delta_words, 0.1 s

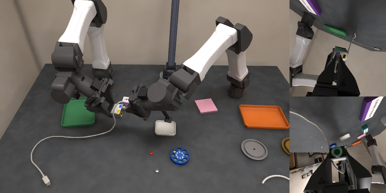R -128 600 604, 76 64 -10, 30 -21 93, 44. L -57 592 591, -87 34 35, -29 23 -93, 9. Camera 725, 0 67 74, 100 0 0

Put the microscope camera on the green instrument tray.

R close 10 L away 1 open 21
